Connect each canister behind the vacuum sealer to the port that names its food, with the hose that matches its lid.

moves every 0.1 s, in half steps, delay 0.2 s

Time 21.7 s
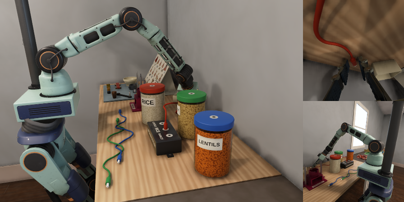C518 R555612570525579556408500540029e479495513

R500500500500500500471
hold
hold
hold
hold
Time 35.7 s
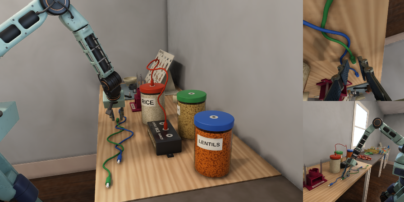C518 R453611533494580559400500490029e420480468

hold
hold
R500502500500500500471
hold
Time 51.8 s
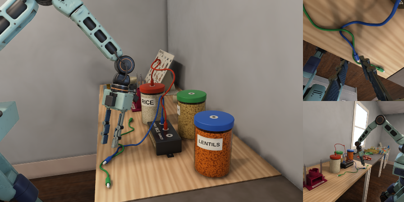C518 R458601447473593475587512451038e419473457

hold
hold
R500500500
R501502498500500500489
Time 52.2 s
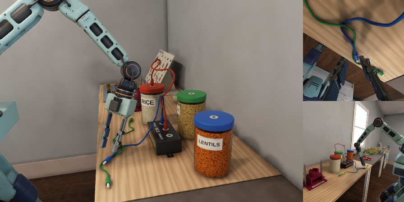C518 R458602446469592475588518455038e421474457

R500506496e500504507
R500514493
R499522490
R497528486498498499500
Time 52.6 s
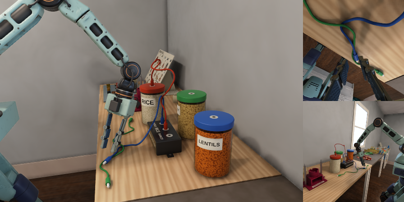C518 R458603445469592476588518455028e421475458

R496530488
R496526491
R500518493
R499510495
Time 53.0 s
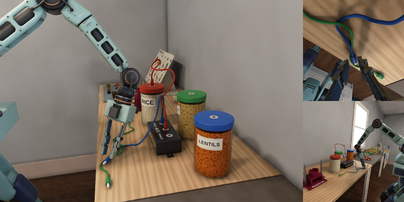C518 R458609443469592474588517456028e424478458

R498504499
R500502500
hold
R500500500500500500473
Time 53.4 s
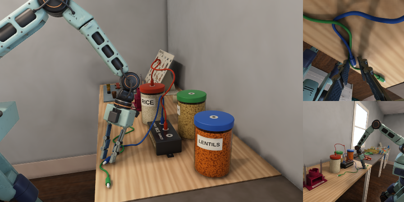C518 R457611442470592475588517456027e424479458

hold
hold
hold
hold
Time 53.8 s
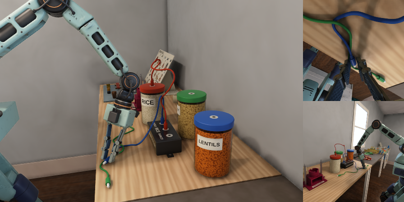C518 R457611442470592475588517456016e424479458

hold
hold
hold
R502494501501508498500
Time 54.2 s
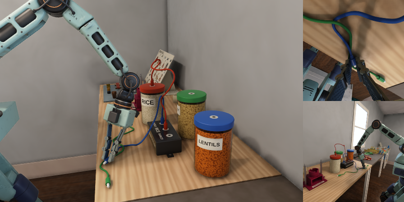C518 R457611442470592475588517456014e424479458

R502486501501520498500
R499476502501534498500
R498470508501544498500
R495472520501550498500
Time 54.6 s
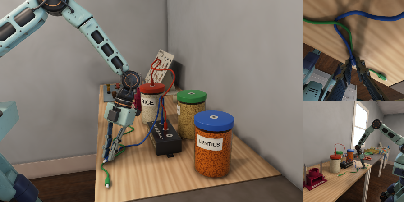C518 R457608442467592480581516444014e424477456

R488478532502552501500
R483496536501552503500
R484512535500554504500
R489526526499554506500
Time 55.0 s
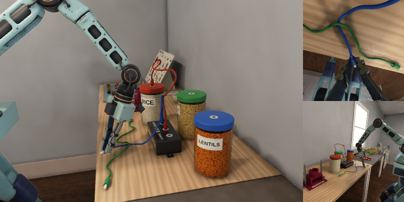C518 R455604448462592494554516417014e423475454

R496530511498548508500
R498526503499538506500
R498518499500526504500
R498508499500512500500
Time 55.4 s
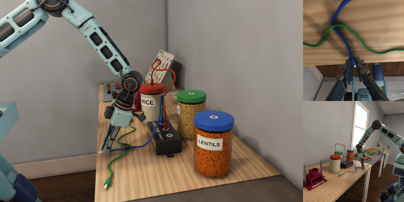C518 R453610452458590507520517404014e427480452

R500502500500504500500
R500500500500500500500
R500500500
R500500500500500500517
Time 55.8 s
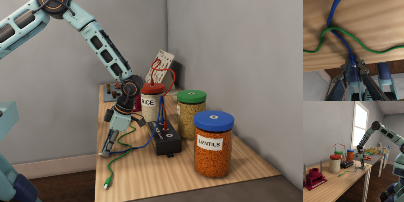C518 R453611452458590509515517403014e428481451

hold
R502500501
hold
hold
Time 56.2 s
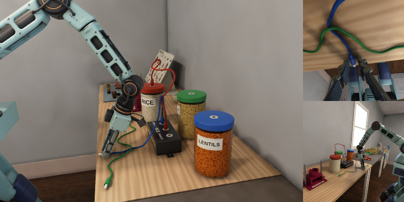C518 R453611452458590509515517403032e428481451

hold
hold
R504494498498496499506
R510486495499490497500
R517478487498476492500
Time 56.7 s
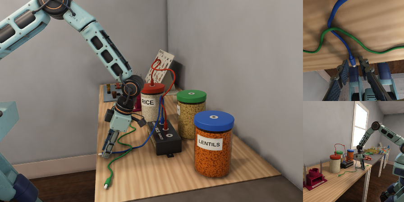C518 R454611452458590509515517403032e428481451

R521472477497462489500
R522468467495452490500
R522470452493448489500e476474516
R517474440492446490500
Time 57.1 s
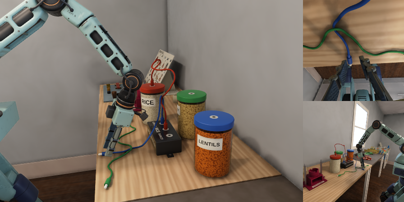C518 R457606448463593499536514408038e424476453

R512480433491446492500
R510488429489446496500
R504494430488448497500
R502498434487448499500
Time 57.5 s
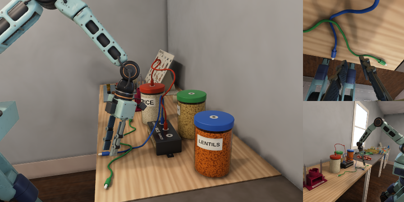C518 R461601435473594480571505430038e419471454

R502502438484448500500
R503510448482448503500
R501514463484452504500
R501516475486462503500
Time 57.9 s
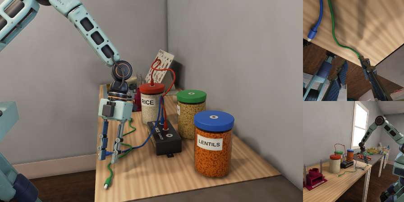C518 R462601420485591461593499463038e417470456

R499512486489476503500
R499506495495488501500
hold
hold
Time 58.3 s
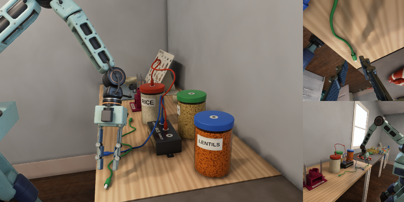C518 R462604416494587451599500487038e417472461

hold
R499506497500502500491
R501514494
R502524489
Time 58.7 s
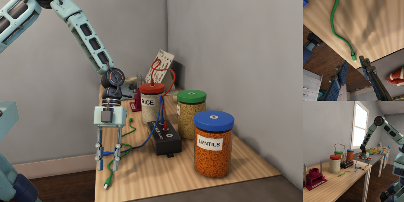C518 R462604416494587451599499487038e417472461

R501528487
R500528488499500502500
R501524491
R500518493
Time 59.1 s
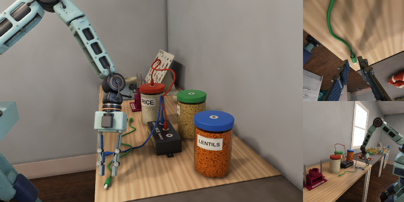C518 R462609413493587450599500487029e421476461

R499512495
hold
hold
hold
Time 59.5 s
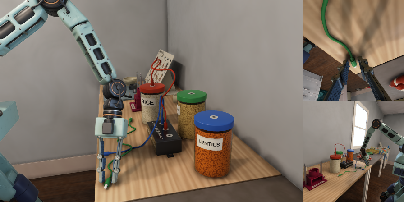C518 R462612412493586450599500487029e422478461

R500500500500500500471
hold
hold
hold
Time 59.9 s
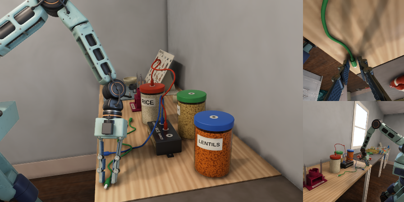C518 R462612412493586450599500487017e422478461

hold
hold
hold
hold
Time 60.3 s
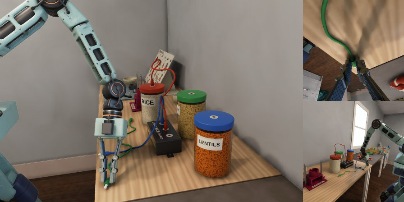C518 R462612412493586450599500487014e422478461

R502494501501502498500
R506484501504502498500
R514470504507502492500
R525454508513504487500
R539440512517508480500
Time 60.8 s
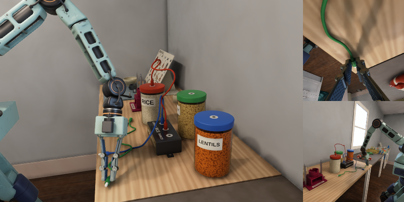C518 R463609412495588453599498486014e420475459

R552432515521510477500
R559430522522508478500
R569426525522508478500
R571428529522510478500
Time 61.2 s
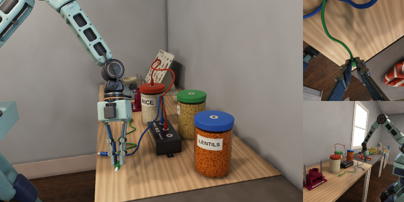C518 R474594416507594466596485478014e413463449

R574432533524510479500
R574436533524508479500
R574438535527510479500e487488471
R575442538527510479500
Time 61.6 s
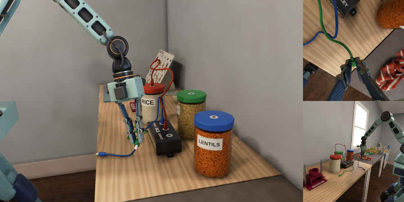C518 R489579422520596481591475468014e408457441

R576444541526508480500
R574446544526508483500
R573448546529510483500
R572454550529510483500
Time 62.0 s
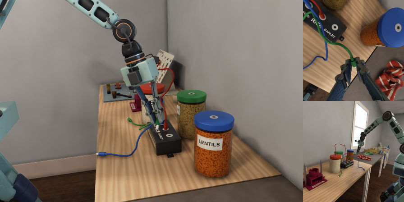C518 R506567431532595498585470456014e407457435

R570458554528508484500
R572460559528508484500
R568464562530508485500
R565470567532508486500
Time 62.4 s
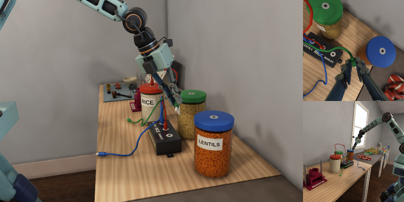C518 R521557443544589515578471444014e411460432

R558476570532508486500
R551482578531506488500
R545488581531506488500
R536498587531506488500
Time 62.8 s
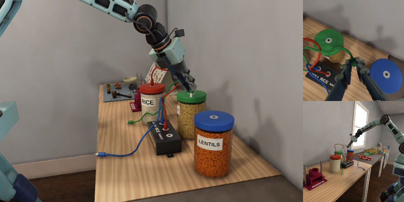C518 R534551458553579531572478435014e417464429

R524508592532506489500
R509516590534506490500
R497526580533504492500
R486530562530502492500
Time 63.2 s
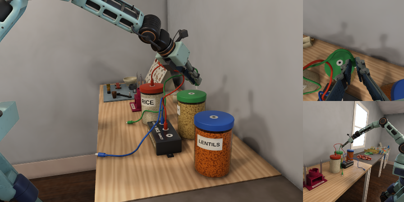C518 R540552478560565546568489427014e422470425

R483528544527502493500
R486520524519500495500
R490514513511500497500
hold
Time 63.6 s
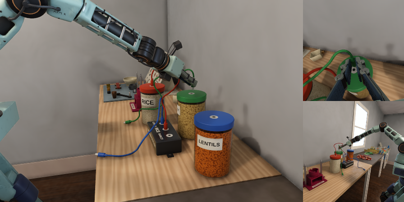C518 R538558488564553556566500425014e427482408

hold
hold
hold
hold
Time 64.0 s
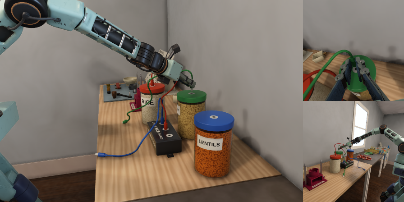C518 R537559489564551557566501425014e428484405

hold
hold
hold
R500506500
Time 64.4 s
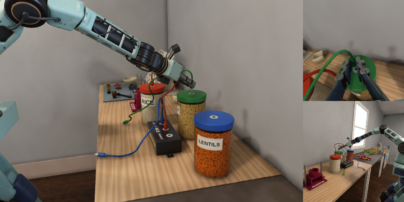C518 R537559489564551557566501425014e428484405

R500514500
R500518500
R500516500
R498514499
